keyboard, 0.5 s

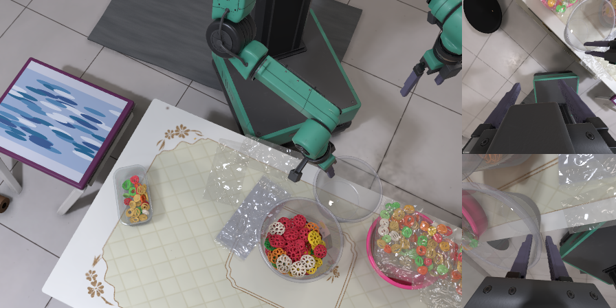R 267 1201 429, 33 94 2, -63 21 75, 28. L 458 975 557, 0 100 0, -94 0 -35, 80. Camera 1282, 1 93 37, 100 -1 0

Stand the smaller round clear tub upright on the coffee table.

R> a5 r14 z22
